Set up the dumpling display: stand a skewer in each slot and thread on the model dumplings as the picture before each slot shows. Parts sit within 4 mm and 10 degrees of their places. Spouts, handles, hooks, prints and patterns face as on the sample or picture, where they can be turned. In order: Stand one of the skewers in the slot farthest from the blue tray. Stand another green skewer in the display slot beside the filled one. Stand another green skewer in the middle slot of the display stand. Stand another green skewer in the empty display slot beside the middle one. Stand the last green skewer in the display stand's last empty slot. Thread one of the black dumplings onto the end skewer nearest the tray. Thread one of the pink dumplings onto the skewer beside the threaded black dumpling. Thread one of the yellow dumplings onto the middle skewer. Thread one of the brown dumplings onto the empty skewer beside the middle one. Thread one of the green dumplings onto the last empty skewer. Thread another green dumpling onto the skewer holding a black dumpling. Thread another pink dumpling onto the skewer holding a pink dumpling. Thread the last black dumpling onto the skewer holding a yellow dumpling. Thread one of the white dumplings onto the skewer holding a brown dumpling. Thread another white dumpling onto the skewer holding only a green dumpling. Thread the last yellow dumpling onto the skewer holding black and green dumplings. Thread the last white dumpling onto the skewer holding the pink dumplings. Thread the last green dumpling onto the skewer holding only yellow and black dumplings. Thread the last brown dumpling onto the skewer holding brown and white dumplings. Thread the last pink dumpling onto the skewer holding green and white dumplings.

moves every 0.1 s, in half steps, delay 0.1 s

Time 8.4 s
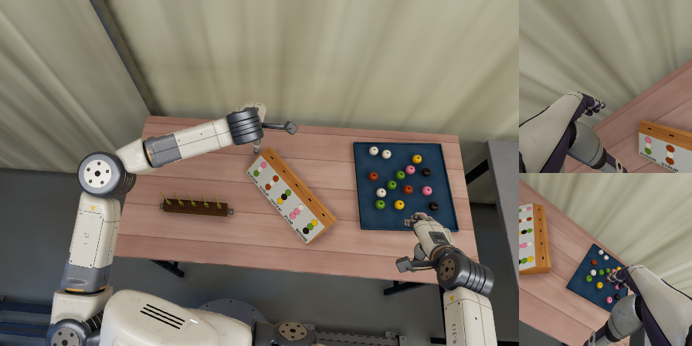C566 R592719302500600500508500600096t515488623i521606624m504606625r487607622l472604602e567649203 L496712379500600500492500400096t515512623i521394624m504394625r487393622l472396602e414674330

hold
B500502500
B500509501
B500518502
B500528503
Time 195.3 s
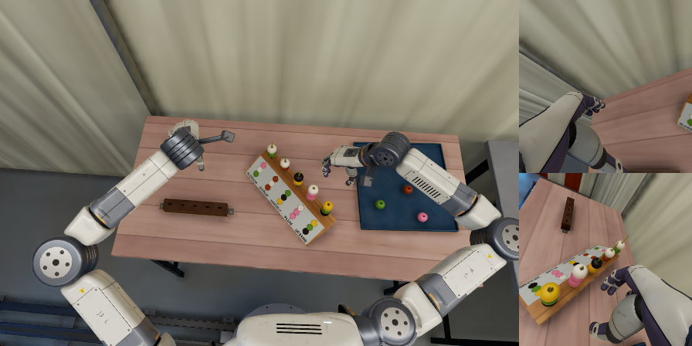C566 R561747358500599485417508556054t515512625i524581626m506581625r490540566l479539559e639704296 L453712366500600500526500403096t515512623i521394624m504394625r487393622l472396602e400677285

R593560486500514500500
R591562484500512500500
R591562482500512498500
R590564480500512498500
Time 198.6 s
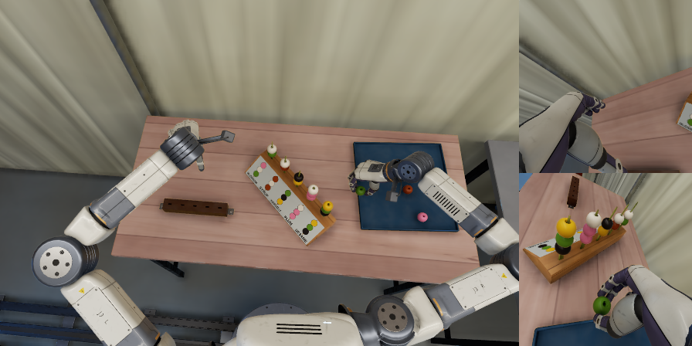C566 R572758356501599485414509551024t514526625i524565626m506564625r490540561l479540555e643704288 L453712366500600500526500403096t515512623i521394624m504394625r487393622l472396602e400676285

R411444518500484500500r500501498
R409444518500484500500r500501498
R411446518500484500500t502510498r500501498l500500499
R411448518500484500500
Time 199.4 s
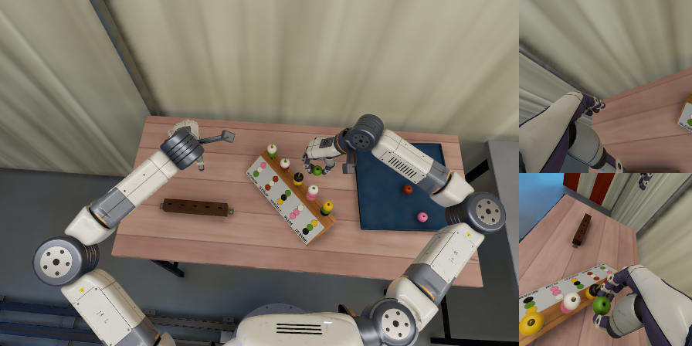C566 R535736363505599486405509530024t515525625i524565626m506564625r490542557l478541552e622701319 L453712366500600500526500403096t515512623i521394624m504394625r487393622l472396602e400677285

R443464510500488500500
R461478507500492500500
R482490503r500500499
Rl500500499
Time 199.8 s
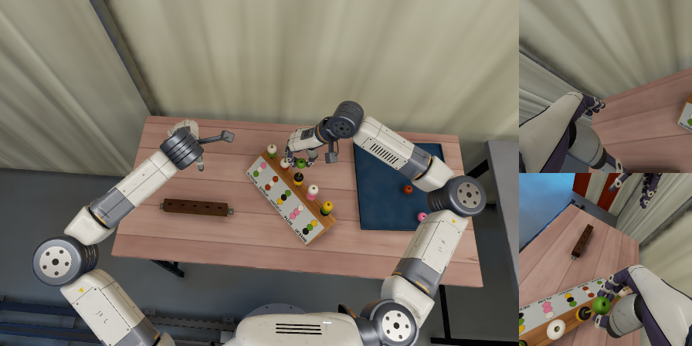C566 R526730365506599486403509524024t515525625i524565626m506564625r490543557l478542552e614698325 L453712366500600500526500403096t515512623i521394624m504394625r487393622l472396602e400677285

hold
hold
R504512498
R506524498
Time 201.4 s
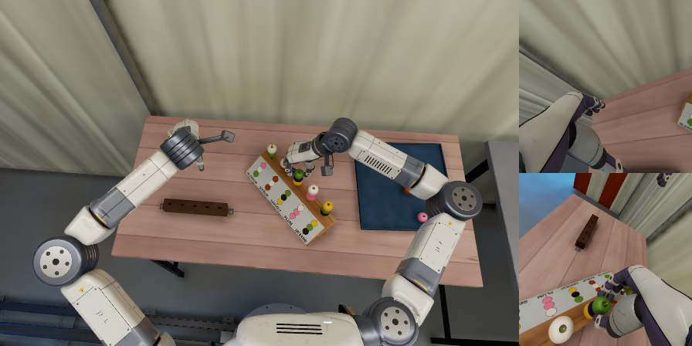C566 R526749364506599486403509524024t515525625i524564626m506564625r490543556l478542551e616706323 L453712366500600500526500403096t515512623i521394624m504394625r487393622l472396602e400677285

hold
hold
R502502500500502500500t501506499i499496499m500498499
R502500500500504500500t499500500i500499500m500499500
R500500500500504500500t500498500i500502500m500502500
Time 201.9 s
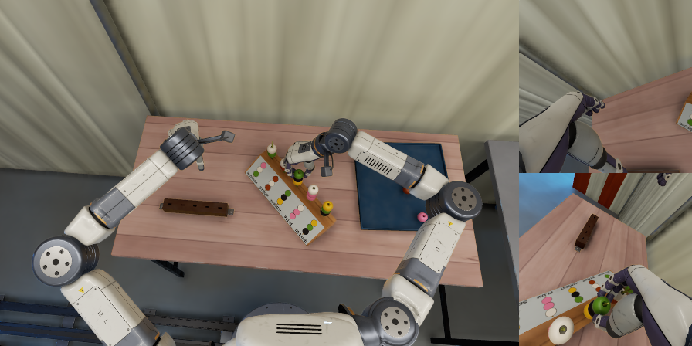C566 R527749364505599486404509525025t515525625i524565626m506564625r490543556l478542551e616706323 L453712366500600500526500403096t515512623i521394624m504394625r487393622l472396602e400677285

R500498500500504500500t500496500i500505500m500505500e504488498
R500484500500504500500t501491499i500513499m500512499r500499502l500499501e500488500
R502464502500506500500t500486499i500517499m500517500r500499504l501497503e502482500
R508446503500510500500t500491499i500512499m500513500l500499504e506480496
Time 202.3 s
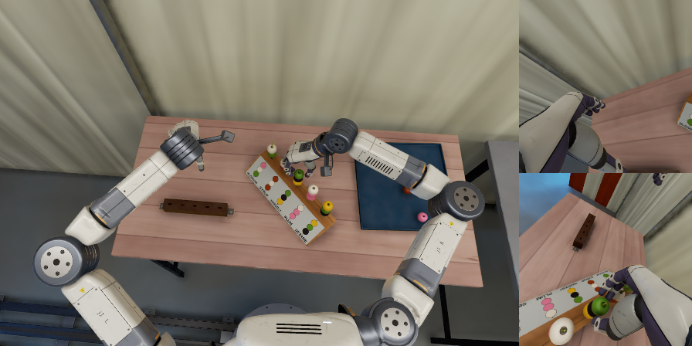C566 R527745364505599486404509528045t515516624i524576625m506575625r490542558l478540552e616703323 L453712366500600500526500403096t515512623i521394624m504394625r487393622l472396602e400677285

R522440503500516500500t500496500r500499506l501499503e519478485
R546454505500520500500l500501504
R570476507500522500500r500499505l501499504
R590502506500520500500i499499500r500500502l501499504
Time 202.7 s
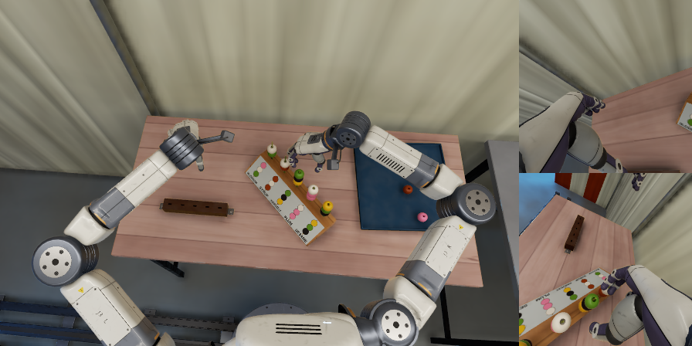C566 R535736365503599486409509541055t515512624i524582625m506582625r490541564l478540557e622700318 L453712366500600500526500403096t515512623i521394624m504394625r487393622l472396602e400677285

R602518507500518500500r500500502
R606530503500516500500
R604536501500514500500
R602540499500512500500
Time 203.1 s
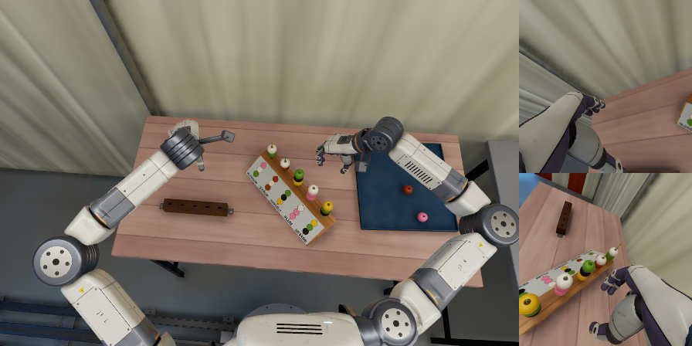C566 R557741366501599486415508552055t515512624i523581625m506582625r490541566l479539559e634703304 L453712366500600500526500403096t515512623i521394624m504394625r487393622l472396602e400677285

R602542499500512500500
R602544499500510498500
R600546499500510498500
R598546499500510500500
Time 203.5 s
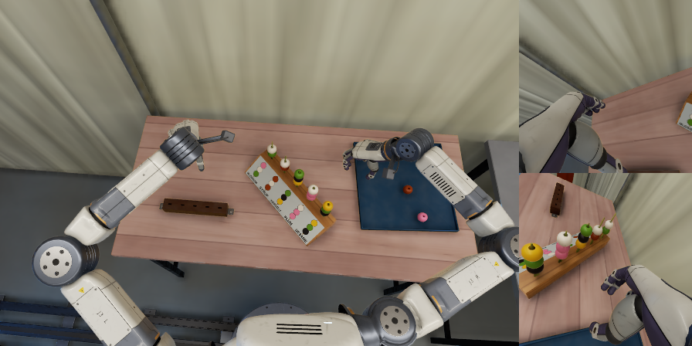C566 R578750366500599486419508558055t515512624i523581625m506582625r490541566l479539559e642703291 L453712366500600500526500403096t515512623i521394624m504394625r487393622l472396602e400677285

R598548497498510500500
R596548496500508500500
R598548497500508500500
R600548497500508500500
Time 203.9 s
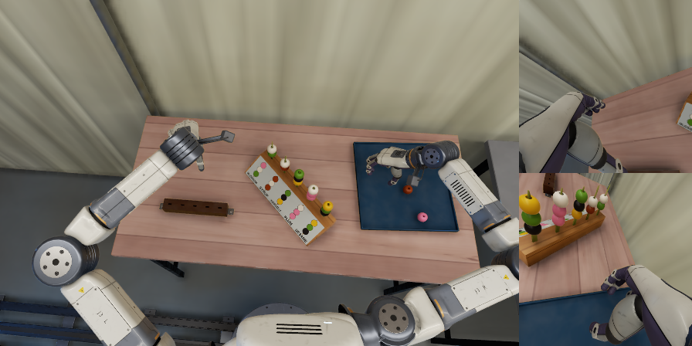C566 R599760365498599485423508563055t515512624i523581625m506582625r490541566l479539559e646703282 L453712366500600500526500403096t515512623i521394624m504394625r487393622l472396602e400677285

R598548497500508498500
R592546496500508498500
R584542498500506500500
R564532498500504500500
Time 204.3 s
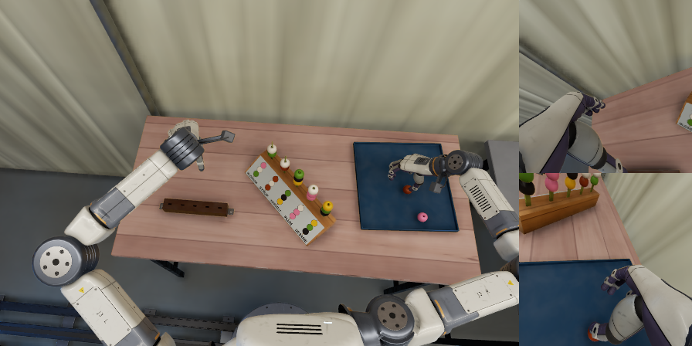C566 R618770364498599485427508567055t515512624i523581625m506582625r490541566l479539559e647702279 L453712366500600500526500403096t515512623i521394624m504394625r487393622l472396602e400677285

R542522499500504500500
R520510499
hold
hold
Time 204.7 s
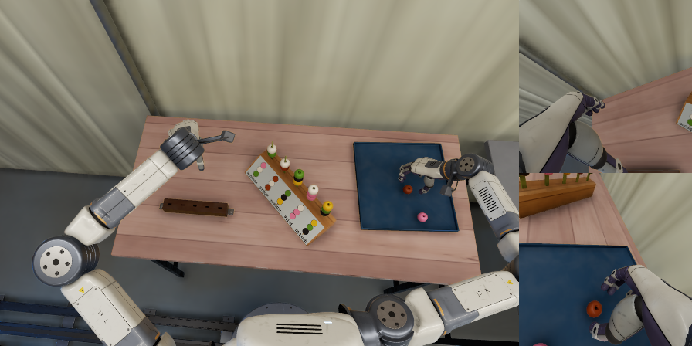C566 R624773364497599485428508569055t515512624i523581625m506582625r490541566l479539559e647702278 L453712366500600500526500403096t515512623i521394624m504394625r487393622l472396602e400677285

hold
R500510500t500505500i500495500m500495500
R500522500
R498532500t500505500i500495500m500495500
R498536500t500504500i500496500m500495500
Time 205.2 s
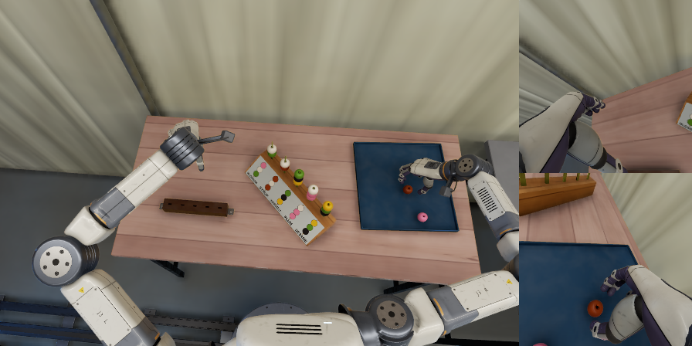C566 R624776364498599485428509569047t515516624i523577625m506577625r490541566l479539559e646703279 L453712366500600500526500403096t515512623i521394624m504394625r487393622l472396602e400677285

R500534500t500504500i500496500m500495500
R500526500t500504500i500496500m500495500
R500514500t500504500i500496500m500495500
Rt500504500i500496500m500495500
